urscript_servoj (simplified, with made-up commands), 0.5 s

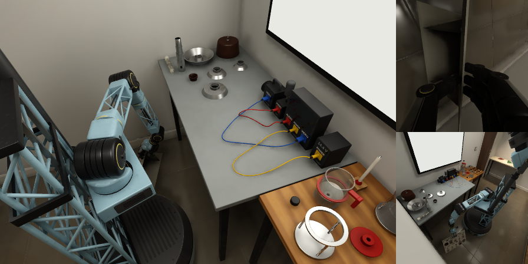R joints -64 88 -11 89 -84 -43 6, 279 551 245, -42 32 -85, -68 51 53, 2, tips 0 -14 176, 30 11 178, 0 11 178, -30 11 178. Torso joints 316. Base. Camera 119 -599 1562, 33 61 -72, 84 -54 -6
servoj([-1.1109, 1.5398, -0.1927, 1.5595, -1.4727, -0.7461, 0.1056])
rq_move(252)
set_thumb([0.000, -0.014, 0.176])
set_index([0.030, 0.011, 0.178])
set_middle([0.000, 0.011, 0.178])
set_ring([-0.030, 0.011, 0.178])
set_torso([0.316])
set_base([0.000, 0.000, 0.0000])

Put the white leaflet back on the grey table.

servoj([-1.1059, 1.5143, -0.1913, 1.5858, -1.4768, -0.7573, 0.0993])
rq_move(255)
set_thumb([0.000, 0.010, 0.163])
set_index([0.030, -0.002, 0.172])
set_middle([0.000, -0.003, 0.173])
set_ring([-0.030, -0.002, 0.172])
